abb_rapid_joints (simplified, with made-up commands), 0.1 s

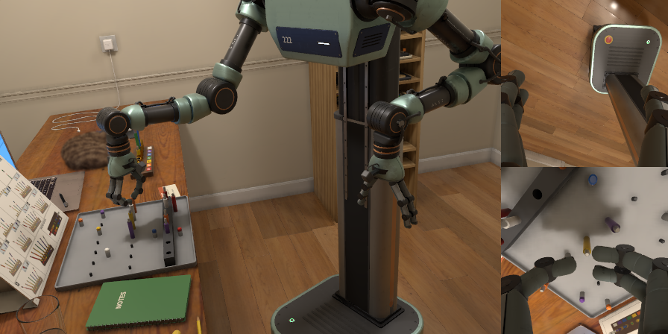R joints 30 3 66 2 -96 -25, 574 -262 845, 0 0 -100, 91 41 0, 15, tips 0 -17 130, 12 16 130, -12 16 130. L joints -57 14 141 8 -83 101, 130 260 841, 0 0 -100, 0 -100 0, 126, tips 0 75 145, 12 -74 147, -12 -74 147. Torso joints 788. Base. Camera 960 909 1429, -52 -76 -40, -80 60 -9
T_ROB_R: MoveAbsJ [30.2,2.9,65.9,2.4,-96.3,-25.2], v10, fine, tool0;
T_ROB_R: g_MoveTo 15.4;
T_ROB_R: Set_thumb [0.0,-17.0,129.8];
T_ROB_R: Set_index [11.5,15.6,130.2];
T_ROB_R: Set_middle [-11.5,15.6,130.3];
T_ROB_L: MoveAbsJ [-57.1,13.9,140.7,7.7,-82.9,100.8], v10, fine, tool0;
T_ROB_L: g_MoveTo 126.1;
T_ROB_L: Set_thumb [0.0,75.1,145.5];
T_ROB_L: Set_index [11.5,-74.1,146.5];
T_ROB_L: Set_middle [-11.5,-74.1,146.5];
Set_torso [788.2];
Set_base [0.0,0.0,0.0];

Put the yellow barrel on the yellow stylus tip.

T_ROB_R: MoveAbsJ [30.9,3.5,62.9,3.0,-94.0,-25.7], v150, fine, tool0;
T_ROB_R: g_MoveTo 14.7;
T_ROB_R: Set_thumb [0.0,-17.0,129.9];
T_ROB_R: Set_index [11.5,15.4,130.2];
T_ROB_R: Set_middle [-11.5,15.4,130.2];
T_ROB_L: MoveAbsJ [-57.0,13.8,140.7,7.6,-83.0,100.7], v10, fine, tool0;
Set_base [0.0,-0.1,0.0];
